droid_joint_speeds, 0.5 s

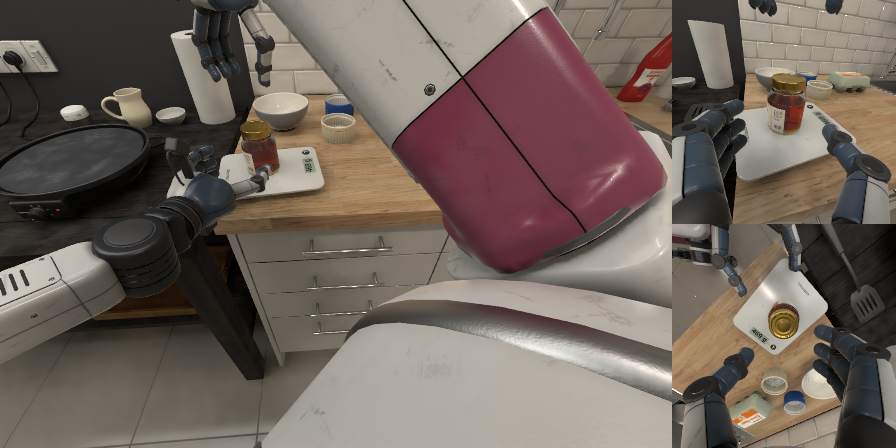R joints 149 -14 -52 62 -138 91 134, 653 -347 214, 0 0 -100, 98 20 0, 70, tips 0 -45 145, 23 42 146, 0 43 147, -23 42 146. L joints 101 6 80 95 -7 30 6, 610 -264 82, 50 -86 -13, -86 -50 0, 90, tips 0 55 145, 23 -53 147, 0 -53 146, -23 -52 147. Torso joints 130. Camera 194 -61 361, 47 -54 -70, -75 -66 0

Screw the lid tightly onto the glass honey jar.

[0.02, 0.02, -0.02, -0.10, -0.01, 0.09, 0.03, 0.44, 0.000, 0.000, 0.000, 0.000, 0.000, 0.000, 0.000, 0.000, 0.000, 0.000, 0.000, 0.000, 0.02, 0.10, -0.01, 0.16, 0.01, 0.06, 0.00, 0.28, 0.000, 0.000, 0.000, 0.000, 0.000, 0.000, 0.000, 0.000, 0.000, 0.000, 0.000, 0.000, 0.000]
